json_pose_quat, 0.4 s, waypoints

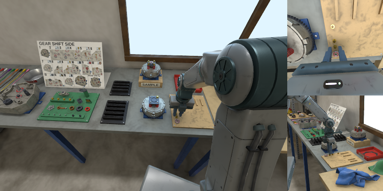R 447 150 42, -1 0 -100, 29 -96 0, 21. Base. Head 21 46. Camera -2 178 617, 65 24 -72, 35 -94 0
{"arm": {"position": [0.447, 0.150, 0.042], "rotation": [0.000, 0.989, 0.149, -0.003], "gripper": 0.021}, "base": [0.000, 0.000, 0.000], "head": [0.359, 0.809]}

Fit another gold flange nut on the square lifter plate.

{"arm": {"position": [0.448, 0.150, 0.024], "rotation": [0.000, 0.989, 0.145, -0.003]}, "head": [0.356, 0.809]}
